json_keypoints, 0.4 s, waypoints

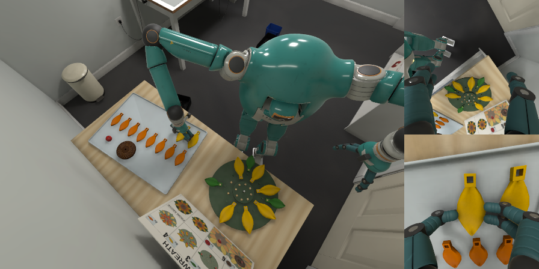R 252 -450 785, 0 0 -100, 38 92 0, 41, tips 0 -30 129, 12 27 130, -12 27 130. L 359 224 1059, 0 1 -100, 93 36 0, 126, tips 0 75 145, 12 -74 147, -12 -74 147. Base. Camera 640 -198 1711, -40 -14 -90, -24 97 -5
{"right": {"points": [252.4, -449.4, 904.8, 240.8, -477.6, 784.9, 263.9, -421.6, 784.8], "thumb": [0.0, -30.4, 128.6], "index": [11.5, 27.2, 130.0], "middle": [-11.5, 27.4, 129.9]}, "left": {"points": [359.0, 222.5, 1178.6, 426.6, 250.2, 1058.6, 290.6, 196.9, 1058.6], "thumb": [0.0, 75.1, 145.4], "index": [11.5, -74.1, 146.5], "middle": [-11.5, -74.1, 146.5]}, "base": [0.0, 0.0, 0.000]}

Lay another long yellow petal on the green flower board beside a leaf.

{"right": {"points": [256.5, -444.5, 926.7, 248.3, -465.7, 806.8, 264.3, -423.8, 806.6], "thumb": [0.0, -27.7, 128.0], "index": [11.5, 24.4, 129.4], "middle": [-11.5, 24.8, 129.4]}, "left": {"points": [359.1, 222.3, 1178.6, 426.7, 250.0, 1058.6, 290.6, 196.7, 1058.7]}}
